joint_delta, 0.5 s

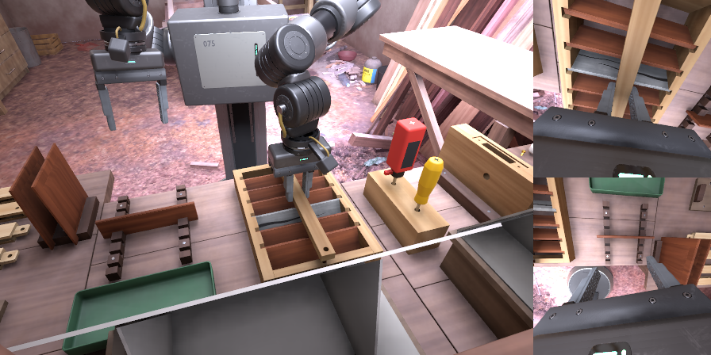R joints 143 5 -132 81 -67 46 130, 582 -154 254, 17 -8 -98, 44 -89 15, 82. L joints 118 5 -127 64 -71 39 159, 635 145 91, 0 0 -100, 21 -98 0, 25. Torso joints 552. Base. Camera 1103 71 530, -77 2 -64, 5 100 -3

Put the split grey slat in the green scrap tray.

R478464558561543381447481 L602486452460431619410475 B500500500
